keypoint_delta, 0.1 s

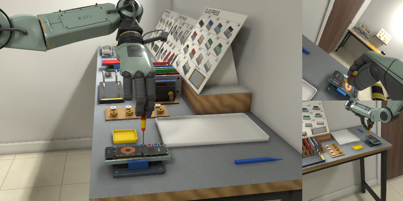R -21 287 706, 0 99 -12, 17 -12 -98, 1, tips 21 45 148, 31 67 150, 8 63 149, -14 51 71. Base. Camera 425, 0 35 94, 100 0 0

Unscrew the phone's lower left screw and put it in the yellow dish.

R500502500501500496499501504t501504499i499494498m500500500r500500500 B500500500
